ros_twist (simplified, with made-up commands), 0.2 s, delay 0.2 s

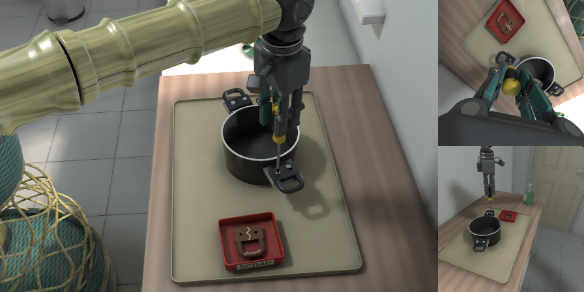R 833 -60 236, 2 0 -100, -70 71 -1, 27. Camera 845 -688 836, -13 67 -73, 99 14 -5

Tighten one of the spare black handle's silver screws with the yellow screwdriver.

twist: {linear: {x: 0.011, y: -0.001, z: 0.000}, angular: {x: 0.01, y: 0.00, z: -2.11}}
gripper: {position: 0.018}
